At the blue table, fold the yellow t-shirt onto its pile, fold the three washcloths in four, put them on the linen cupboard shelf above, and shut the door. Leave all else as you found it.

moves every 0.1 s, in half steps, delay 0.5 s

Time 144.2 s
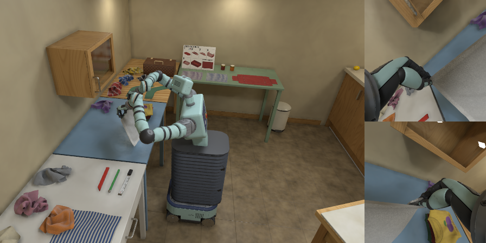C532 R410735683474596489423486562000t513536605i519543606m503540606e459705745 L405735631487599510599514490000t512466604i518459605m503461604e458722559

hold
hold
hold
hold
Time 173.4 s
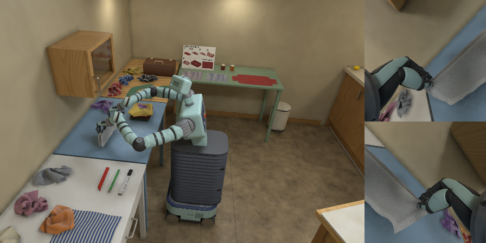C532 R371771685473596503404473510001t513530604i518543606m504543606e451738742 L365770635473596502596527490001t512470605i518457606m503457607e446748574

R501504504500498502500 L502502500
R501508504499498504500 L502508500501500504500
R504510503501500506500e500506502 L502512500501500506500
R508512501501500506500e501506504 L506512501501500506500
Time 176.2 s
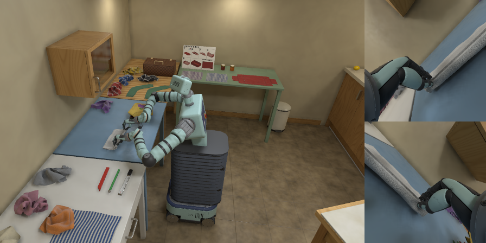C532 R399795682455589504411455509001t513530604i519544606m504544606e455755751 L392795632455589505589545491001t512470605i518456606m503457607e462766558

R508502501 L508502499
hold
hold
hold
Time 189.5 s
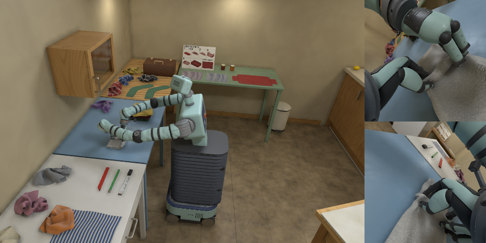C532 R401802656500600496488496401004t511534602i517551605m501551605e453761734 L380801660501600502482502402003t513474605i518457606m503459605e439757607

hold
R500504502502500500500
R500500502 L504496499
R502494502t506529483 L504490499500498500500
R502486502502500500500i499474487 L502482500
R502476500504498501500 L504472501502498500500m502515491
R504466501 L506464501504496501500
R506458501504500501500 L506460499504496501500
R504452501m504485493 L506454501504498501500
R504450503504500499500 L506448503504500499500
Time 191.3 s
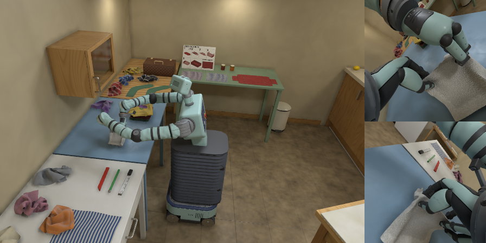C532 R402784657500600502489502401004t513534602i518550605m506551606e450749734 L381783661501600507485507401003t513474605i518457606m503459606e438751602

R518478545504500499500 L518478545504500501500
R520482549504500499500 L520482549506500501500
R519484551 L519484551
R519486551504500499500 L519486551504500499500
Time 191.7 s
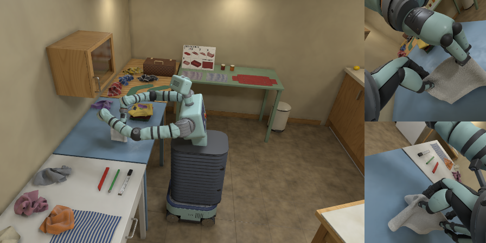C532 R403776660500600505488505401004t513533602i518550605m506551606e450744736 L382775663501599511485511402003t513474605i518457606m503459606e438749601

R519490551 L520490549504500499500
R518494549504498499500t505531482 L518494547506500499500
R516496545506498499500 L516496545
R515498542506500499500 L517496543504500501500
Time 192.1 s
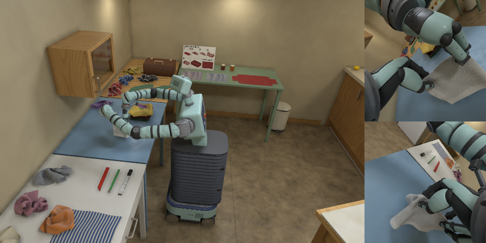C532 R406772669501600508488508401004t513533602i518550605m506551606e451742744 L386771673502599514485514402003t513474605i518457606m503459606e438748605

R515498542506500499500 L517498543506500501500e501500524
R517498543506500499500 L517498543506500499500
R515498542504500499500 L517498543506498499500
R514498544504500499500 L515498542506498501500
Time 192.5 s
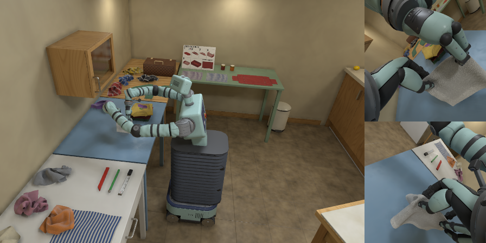C532 R410770680501599510489511401004t513533602i518549605m506550606e454740754 L389770684503599517485517403003t513473605i518457606m503459606e437748611

R514498544506500499500 L517498543506500501500
R515498542506500499500 L515500540506500499500
R515500540504500499500 L513500538
R512500534504500499500 L514500534504500501500
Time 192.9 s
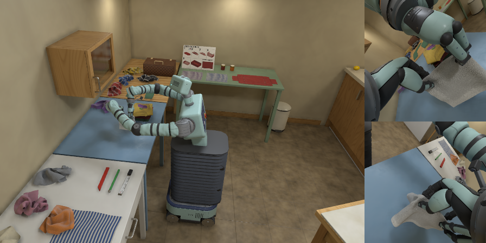C532 R413770690501599515489515402004t513533603i518549605m506550606e458740761 L392770694503598520485521403003t513473605i518457606m503459606e438748616

R510498530 L512500530504500501500
R509500523504500501500 L509498521504500501500
R508500517 L508498517
R505498509 L507498511502500500500
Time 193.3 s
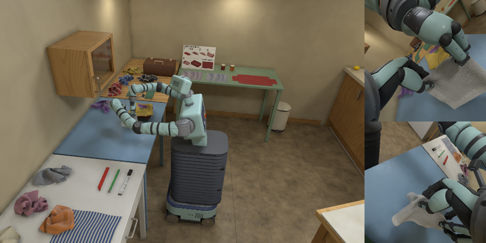C532 R416771700502598518489518402004t513533603i518549605m506550606e462739768 L395770704504597524486524404003t513473605i518457606m503459606e438749621

R503498504 L505498505
R504498503
hold
hold
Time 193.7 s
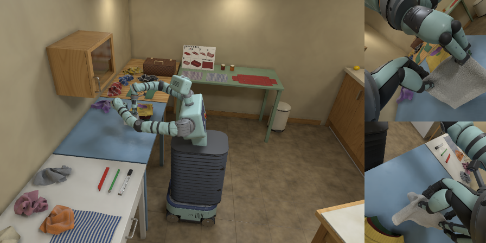C532 R417771708502598521489521403004t513533603i518549605m506550606e466738773 L397771711504596526485527405003t513473605i518457606m503458606e439749627

hold
hold
hold
R503496496 L503496496
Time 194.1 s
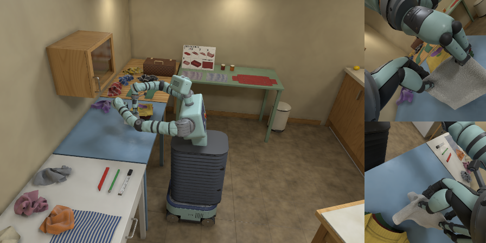C532 R418772710502598521489521403004t513533603i518549605m506550606e467738774 L397771713504596527485527405003t513473605i518457606m503458606e440749628

R501496494 L503496494
L503496494
hold
hold
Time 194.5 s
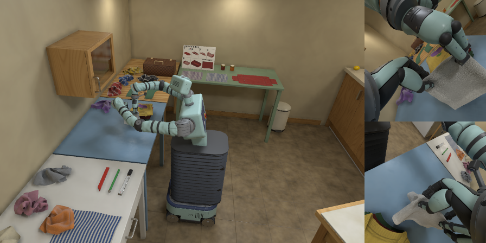C532 R418772710502598521489521403004t513533603i518549605m506550606e467738774 L397771713504596527485527405003t513473605i518457606m503458606e440749628

hold
hold
hold
hold
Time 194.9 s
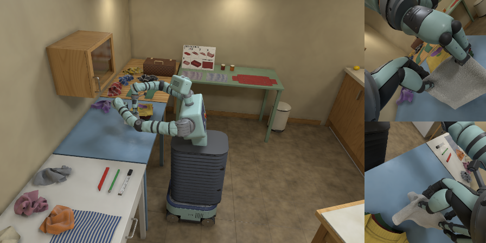C532 R418771709502598521489521403004t513533603i518549605m506550606e466738774 L397771713504596527485527405003t513473605i518457606m503458606e440749628

hold
hold
hold
hold
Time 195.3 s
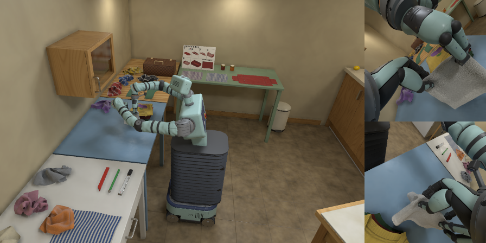C532 R418771709502598521489521403004t513533603i518549605m506550606e466738774 L397771713504596527485527405003t513473605i518457606m503458606e440749628

hold
R502500498 L502500498502500500500
R502502498502500500500 L502502498
R504508501504500499500 L504506499504500499500
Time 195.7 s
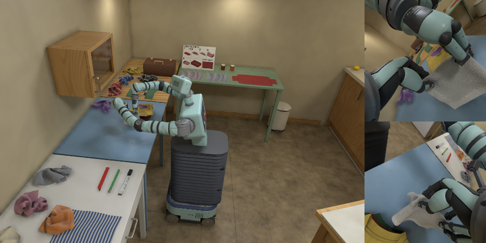C532 R418771709502598521489521403004t513533603i518549605m506550606e466738774 L397771713504596527485527405003t513473605i518457606m503458606e440749628

R504512501506498499500 L504512499506500499500
R502516500506498499500 L504518501508500499500
R502520500506500499500 L504520499510500499500
R502518498508500499500 L503518496512498498500
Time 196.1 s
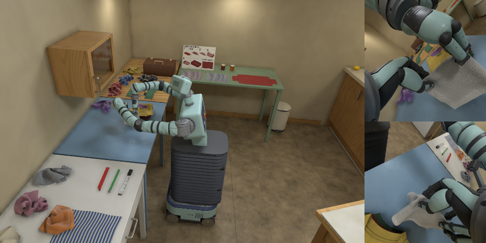C532 R418772709502598521489521403004t513533603i518549605m506550606e466738774 L397771713504596527485527405003t513473605i518457606m503458606e440749628

R503514494510500499500 L501516494512498498500
R500510484510500499500 L502510484510500499500
R499506476510500499500m498485493 L501506474508502499500
R499504466510500499500 L499504466508500497500
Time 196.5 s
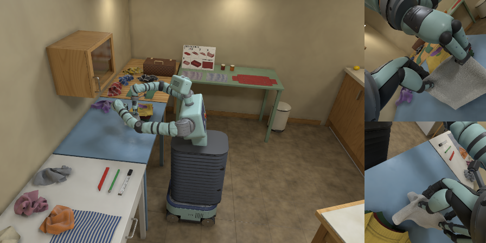C532 R418775710503597525489525404004t513533603i518549605m506550606e466739773 L397775713505595531485531406003t513473605i518456606m503458606e440752628

R497504461510500499500 L497504461508500499500
R497506463508500501500t506533481i498475487 L497506463506500499500
R498506467506500501500 L498506467504500499500
R500508470504500501500m504486493 L500508470504500501500e501508478
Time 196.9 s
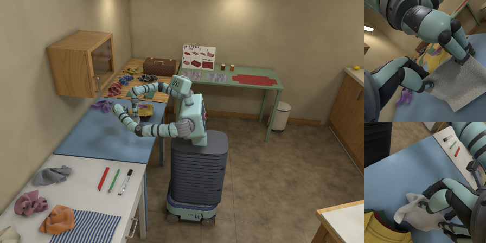C532 R418779709504595531490531406004t513532603i518549605m506550606e464740771 L397778712505592538486539409003t513473604i518456606m503458606e441758624

R498510471504500501500t506534480 L498510469504500501500
R498510471504500501500 L500510472
R500512472504500501500m500485492 L500512472502500498500
R497512473506500501500 L500512472
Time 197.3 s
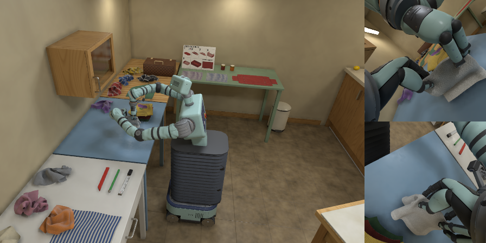C532 R417781702504593538490538408004t511532603i518548605m500548605e459739764 L396780705507590543487544411003t513473604i518456606m503458606e441763618

R497512473506500499500 L499512474502500500500
R499514474 L499512476504500501500
R499516476502500500500 L499514476
R499516478502500500500 L499516476502500500500
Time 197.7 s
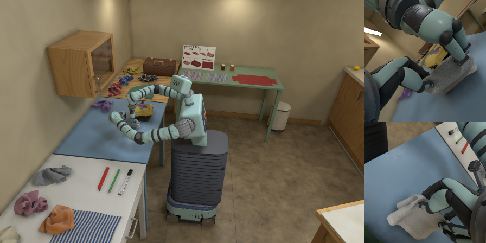C532 R416783695505591541490541409004t513531603i519548605m505549606e456739758 L395783699507589545487546412003t513473604i518456606m503458606e442765612

R499516478502500500500 L499518476502500498500
R499518478502500500500 L499516476502500498500
R499518478 L499516478502500500500
R501518478502500500500 L499518478504500501500
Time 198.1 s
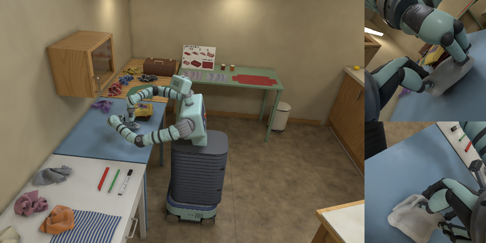C532 R415787689505590544490544411004t513531603i519548605m504549606e453741751 L394786693507588547487548413003t513473604i518456606m503458606e443769608

R501516478 L499516478
R499514480502500500500 L501514480
R500512482 L502512484
R502508488 L502510486
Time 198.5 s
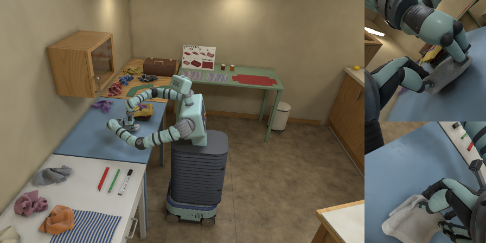C532 R414791684506589546490546412004t513531603i519547605m504549606e452743746 L394791688508587548487549414003t513473604i518456606m503458606e444771606

R501506490 L502506488
R501504494 L501502492
L501500496
R502498498
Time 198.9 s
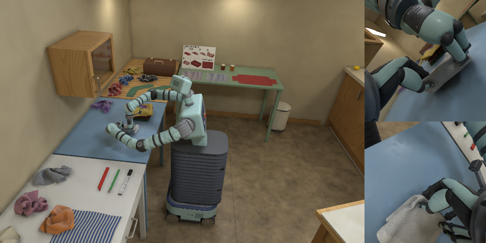C532 R414796680506588547490547412004t513531603i519547605m504549606e451745741 L393795683508586550487550415003t513473604i518456606m503458606e445774603

hold
R502498500
hold
hold
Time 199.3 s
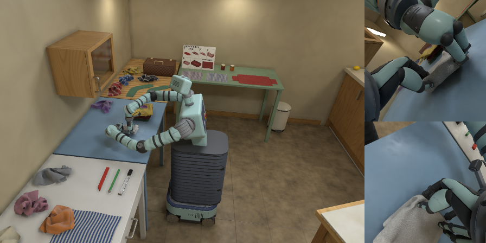C532 R413798677506588547490547413004t513531603i519547605m504549606e450746738 L393797681508586550487550415003t513473604i518456606m503458606e446775602

hold
R504496503 L504498503
R503498504
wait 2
R502496500
hold
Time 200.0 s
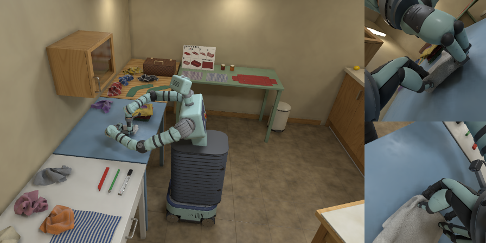C532 R413798677506588547490547412004t513531603i519547605m504549606e450747738 L392797681508586550487550415003t513473604i518456606m503458606e446775602

R502498498 L502496498
R503498496 L503496496
R501496492 L501496492
R500496488 L500496488
R500496486 L500496486
R502498488 L502496486
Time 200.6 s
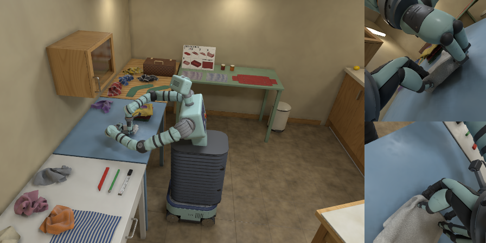C532 R413798677506588547490547412004t513531603i519547605m504549606e450747739 L392798681508586550487550415003t513473604i518456606m503458606e446775602

R502498488 L502496488
R501496490 L501496490
R501496494 L503496492
hold
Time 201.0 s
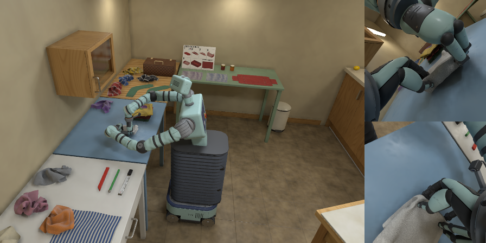C532 R413798675506588547490547412004t513531603i519547605m504549606e450746737 L392798679508586550487550415003t513473604i518456606m503458606e446775602

L502498500
hold
hold
hold
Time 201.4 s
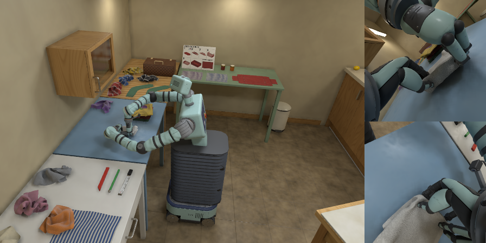C532 R413798673506588547490547413004t513531603i519547605m504549606e450746734 L392797676508586550487550415003t513473604i518456606m503458606e446775600

R502496498t504530484i498480489m500488494 L502494498t504465482i496525486m501512492
R502494498t502512495i499495497m499500498 L502492498t502484494i499506497m500497498
R503492496t500489501i499513500m499514500 L503492496t500507500i499485500m500478501
R503492496t500480501i500519500m499514499 L503492494t499517500i499479500m500478499
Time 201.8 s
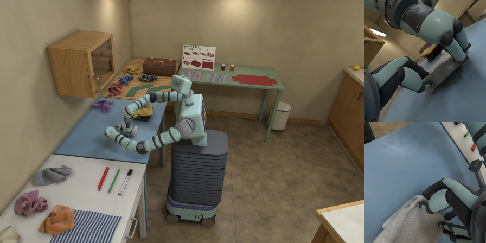C532 R412798672506588547490547412004t513531603i519547605m504549606e450746734 L392798676508586550487550415003t513473604i518456606m503458606e446775600

R503492496t501477501i500519500m500517500 L503490494t500520500i499479498m500481498
R503490496t500486500i500511500m500509500 L503490496t500514500m500491498
R501492496t500495500i500503500 L503492496t500505500i500495499
R500494498i500499500 L503492496t500500501
Rt500501500 Lt500499500i500501500
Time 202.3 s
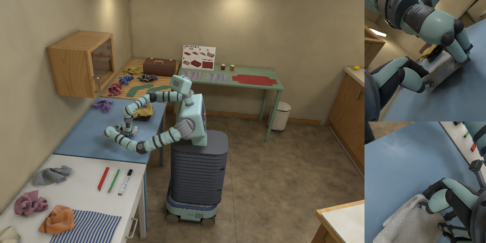C532 R412798672506588547490547412010t512530603i518552605m503553605e450746733 L392797675508586550487550415009t513472604i519451607m503450607e446775599

R504496501 Lt500499500
hold
hold
R500492498498500502500 L504492501498500502500
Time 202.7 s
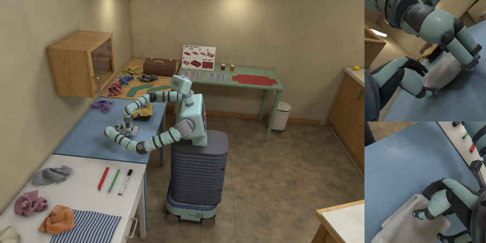C532 R412796671506588547490547413046t513510604i518569605m503568605e449745732 L391796674508586550487550415046t513491604i518431605m503432605e446775598

R501486496496500501500 L502488498496498501500
R501476492490502501500 L503480494492498501500
R499468490486504502500 L501470492488498502500m500501500
R499462492483506504500 L502462488484494502500
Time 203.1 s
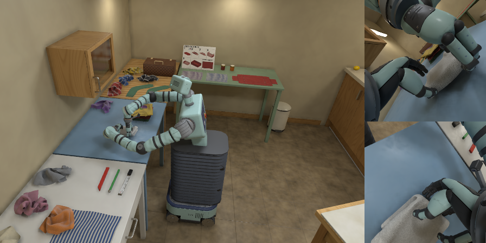C532 R412796670506588547490547412045t513511604i518568605m503568605e449745732 L391795674508586550487550415045t513489605i518432605m503432605e446774598

R503456494481510506500 L502458486482492502500
R503454504481516506500 L502458482482486500500
R504454515481520504500 L501460480486480500500
R505456523483522504500 L499460480488478500500e496468467
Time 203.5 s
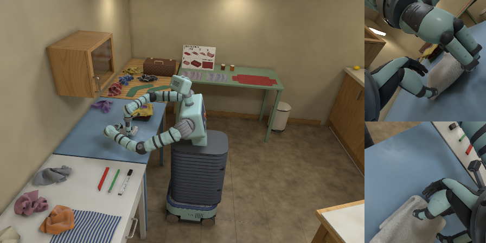C532 R412794669505590543489544411045t513511604i518568605m503568605e449745732 L391794673507588547488547413045t513489605i518432605m503432605e446773597

R506458529485524506500 L499462478488478498500
R508464533485524504500 L499464478488478498500
R507466535483522504500 L501466478488478498500
R507470535485524506500 L501470478488476498500
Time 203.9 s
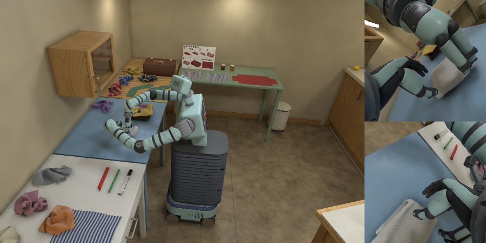C532 R412785668505595530480531407045t513511604i518568605m503568605e450742738 L391786669503594535494535407044t513489605i518432605m503433605e444767592

R507476535487524506500 L499472480488476498500
R507480535489524507500 L501474480492476499500
R505480537491526507500 L501478478494476499500
R505480539493526507500 L501480478496476499500
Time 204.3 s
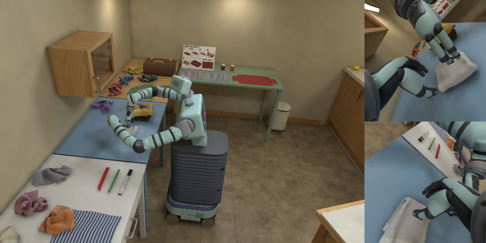C532 R412777673505598518463518409045t513511604i518568605m503568605e453740750 L390778664498596526510526404044t513489605i518432605m503433605e444760584

R506482543493526507500 L503480478498476500500
R504482545493526507500 L507480479498474500500
R504484547493526507500 L507482481498474500500
R503486551493526507500 L507484481498474500500
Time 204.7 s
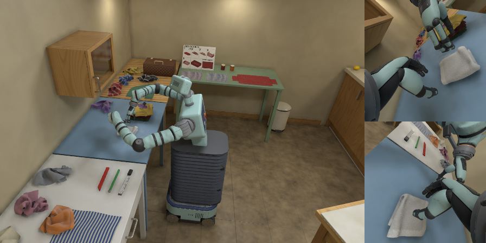C532 R413772680502600506446507416045t513511604i518568605m503568605e458739761 L389773659495598518528519406044t513489605i518432605m503433605e445753578

R503488553493526507500 L509484479498474498500
R503490551493524505500 L511486481498476498500
R502492549493524505500 L509490481498478500500
R500494542495520505500 L506492483498482500500
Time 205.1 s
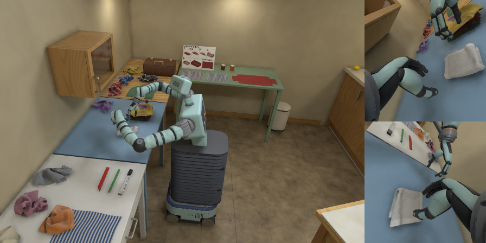C532 R414768690497600501430498429045t513511604i518568605m503568605e464737771 L389769654492599514546516413044t513489605i518432605m503433605e447749572

R502496533497514506500 L508494489500486500500
R503496523497510504500 L507496493500490500500
R502498514498506502500 L505496495498494500500
hold
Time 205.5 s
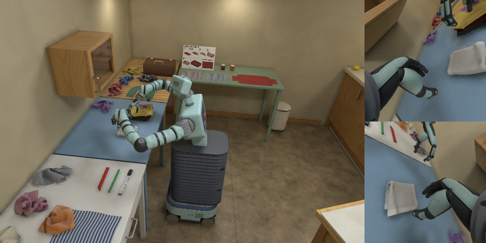C532 R414766701492600496418491444045t513511604i518568605m503568605e472736780 L391766650491599512562515423044t513489605i518432605m503433605e449745568

hold
hold
L502498500
hold
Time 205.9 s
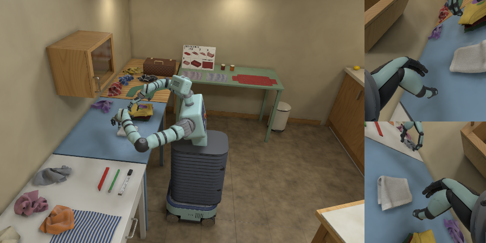C532 R414765708487599494412486455045t513511604i518568605m503568605e478736785 L392765647490599510571514431044t513489605i518432605m503433605e451743565

L502498500
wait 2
B504499500
B514498500
B528496500
B539494500
L490506503500500498500 B544493500
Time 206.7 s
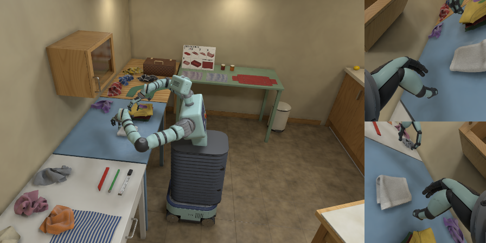C532 R414766709487599493412485455045t513511604i518568605m503568605e478736785 L392766647490599509572514432044t513489605i518432605m503433605e451743565

B540494500
B531495499
B517497499
L517486496
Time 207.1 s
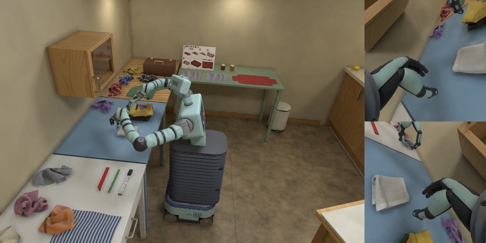C532 R409765710486599494412485455045t513511604i518568605m503568605e472736787 L387765648489599509571514432044t513489605i518432605m503433605e445743567

hold
hold
hold
hold
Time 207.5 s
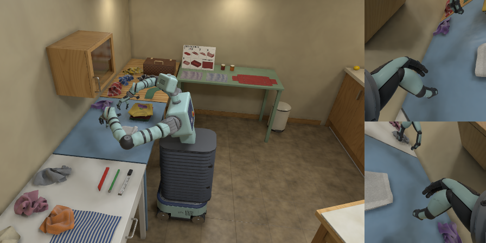C532 R389767715488599493411486456045t513511604i518568605m503568605e456736792 L367767653491599509572513431044t513489605i518432605m503433605e428743571

hold
hold
hold
hold
